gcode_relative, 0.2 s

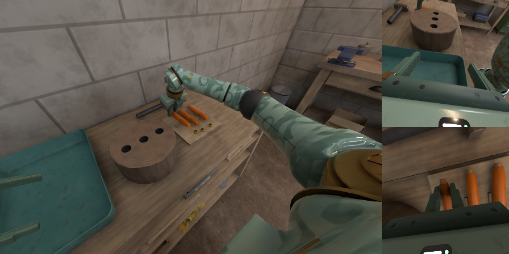R 676 -290 57, 27 2 -96, 9 -100 0, 22. L 470 164 148, 1 -91 -42, -100 1 -3, 110. Base. Head -36 43. Camera 184 -48 464, 59 -43 -68, -58 -81 0

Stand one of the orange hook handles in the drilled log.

T1 G91 G1 X3.5 Y5.7 Z9.2 A1.7 B-1.9 C1.4 S18.3
